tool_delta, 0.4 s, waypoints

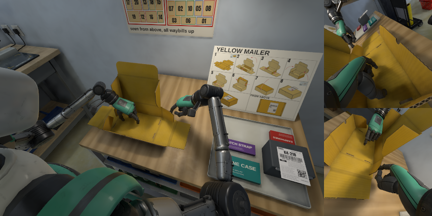R 52 558 450, 0 100 1, -78 -1 62, 0, tips 33 78 94, 27 111 121, 5 40 64, -10 37 59, -22 37 55. L -220 596 473, 0 100 1, -96 0 28, 47, tips 15 -4 123, 15 -89 124, 6 -44 74, -10 -40 66, -21 -39 59. Base. Camera 1392, -7 73 68, 100 9 0

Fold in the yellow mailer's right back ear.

R561529500496501528500t500500500i503498500m500500500r500500500l500500500 L500500514499501500498t498498501i500498500m500501500r500500500l500500499 B500500500
